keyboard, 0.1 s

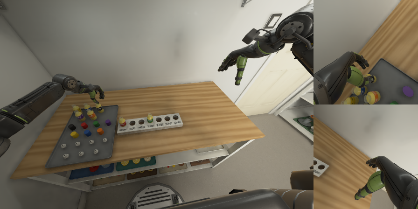R 319 239 419, 0 100 0, -15 0 99, 96, tips 15 -12 123, 21 106 124, 4 106 125, -13 107 122, -28 104 102. L -365 452 489, 0 100 0, -19 0 -98, 30, tips 15 -24 124, 24 -69 126, 6 -69 125, -10 -40 66, -21 -39 59. Base. Camera 1359, 0 71 70, 100 0 0

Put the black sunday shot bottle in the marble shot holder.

L> a11 f1 w3
